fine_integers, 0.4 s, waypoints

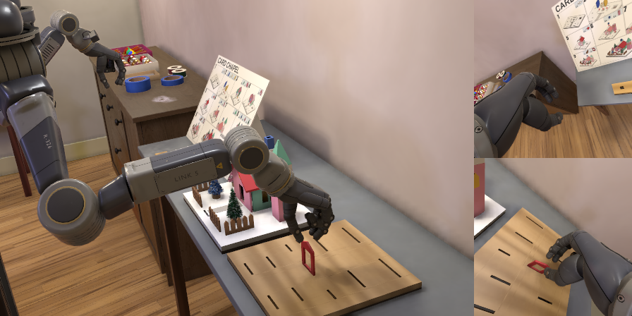R 541 -436 84, 0 0 -100, 100 0 0, 17, tips 15 31 125, 24 63 126, 7 63 125, -10 40 66, -21 39 60. L 333 470 224, 0 1 -100, -91 -42 0, 28, tips 15 -25 124, 24 -68 125, 6 -68 125, -10 -40 66, -21 -39 59. Base. Camera 136 -1258 635, 30 87 -39, 93 -36 -9
54055,-43619,8362,22225,22198,63,1700,1489,3095,12454,2377,6280,12561,665,6310,12513,-988,4019,6589,-2149,3874,5999,33278,47009,22351,-26440,16888,87,2789,1477,-2541,12418,2386,-6839,12490,603,-6821,12469,-1012,-4015,6605,-2103,-3896,5918,0,0,0

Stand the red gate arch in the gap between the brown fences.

54067,-43408,8390,22226,22204,53,1703,1458,3090,12457,2375,6285,12560,663,6315,12510,-992,4030,6569,-2128,3868,5998,33261,47009,22359,-26447,16893,72,2751,1491,-2610,12423,2382,-6756,12486,600,-6764,12466,-1015,-4012,6588,-2107,-3905,5883,13,-11,2
